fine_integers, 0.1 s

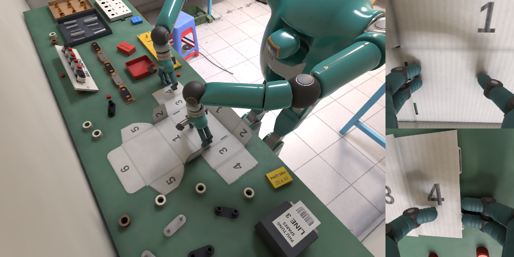R 510 -265 6, 3 21 -98, 0 -98 -21, 30, tips 0 -24 130, 12 23 131, -12 22 130. L 556 30 19, -7 1 -100, -1 -100 -1, 80, tips 0 49 145, 12 -48 146, -12 -48 147. Base. Camera 842 424 751, -32 -48 -82, -83 56 -1
51033,-26462,611,-29307,-6,-394,2969,0,-2429,12951,1151,2258,13078,-1152,2243,13016,55619,2975,1940,-31250,71,1171,7981,0,4907,14548,1151,-4790,14626,-1151,-4776,14680,0,0,0

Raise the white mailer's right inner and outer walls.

52069,-26680,512,-29248,-632,-220,2990,0,-2456,12935,1152,2249,13087,-1151,2301,13101,55289,3013,156,-31489,130,1608,7639,0,4883,14579,1151,-4115,14872,-1152,-4830,14713,-9,-6,-3
